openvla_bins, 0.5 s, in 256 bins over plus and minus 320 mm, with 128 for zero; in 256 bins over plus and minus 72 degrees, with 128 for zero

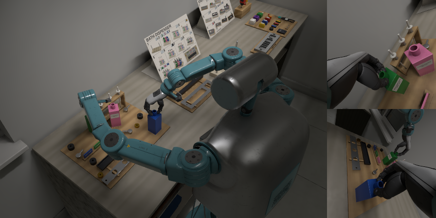R -45 15 1370, -1 70 72, -99 8 -8, 19, tips 15 29 124, 24 63 126, 6 63 125. L -360 20 1363, -1 70 71, 49 63 -61, 16, tips 15 -32 123, 23 -64 125, 6 -63 125. Base. Camera 1139, 1 -70 -72

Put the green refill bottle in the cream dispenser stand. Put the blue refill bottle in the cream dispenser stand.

131 115 121 127 133 133 1 128 133 126 127 125 127 128 125 127 128 117 117 128 128 128 2 128 128 128 128 129 128 128 129 128 128 128 128
